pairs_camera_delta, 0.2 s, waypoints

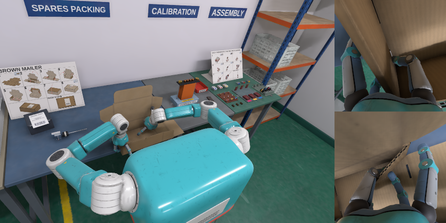R -132 98 1218, -41 35 84, 67 74 2, 0, tips 0 -10 124, 76 0 122, 0 1 120, -76 0 122. L -261 210 1063, -14 73 67, 55 -51 67, 5, tips 0 10 120, 76 0 121, 0 -8 120, -76 0 121. Base. Camera 1663, 14 -77 -63

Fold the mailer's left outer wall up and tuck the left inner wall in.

R: position x=+1 y=+8 z=+10 rotation rx=-0.6 ry=+0.7 rz=-0.6 thumb thumb_x=+0 thumb_y=+31 thumb_z=-23 index index_x=+1 index_y=+0 index_z=+0 middle middle_x=+0 middle_y=-30 middle_z=-30 ring ring_x=+0 ring_y=+0 ring_z=+0 | L: position x=-2 y=+8 z=+6 rotation rx=-0.5 ry=-0.7 rz=+0.0 grip=-5 thumb thumb_x=+0 thumb_y=+2 thumb_z=+1 index index_x=+0 index_y=+0 index_z=+0 middle middle_x=+0 middle_y=+0 middle_z=+1 ring ring_x=+0 ring_y=+0 ring_z=+0 | base forward=+0 left=+0 turn_left=+0.0
